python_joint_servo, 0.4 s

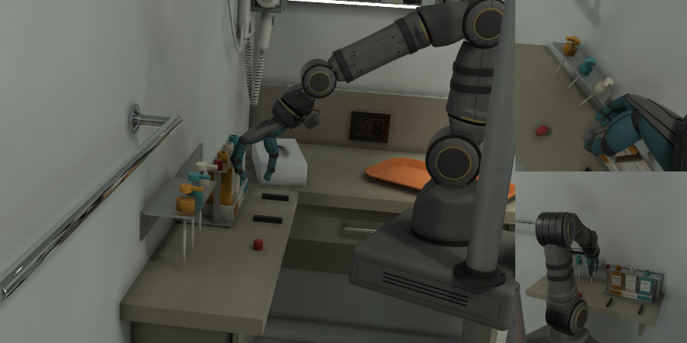R joints -17 -11 18 129 2 24 2, 365 231 130, 0 0 -100, 85 53 0, 33, tips 13 16 105, 18 62 105, 3 62 105. Torso joints 496. Base. Camera -360 1397 571, 50 -81 -30, -84 -54 5
arm.servo_j([-0.296, -0.183, 0.314, 2.258, 0.040, 0.412, 0.037])
arm.gripper.move(0.033)
arm.move_thumb(0.013, 0.016, 0.105)
arm.move_index(0.018, 0.062, 0.105)
arm.move_middle(0.003, 0.062, 0.105)
torso.move(0.496)
base.move(0.000, 0.000, 0.000)

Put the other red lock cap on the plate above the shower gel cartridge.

arm.servo_j([-0.028, -0.046, 0.783, 2.378, -0.693, 0.229, 0.925])
arm.gripper.move(0.032)
arm.move_thumb(0.012, 0.017, 0.105)
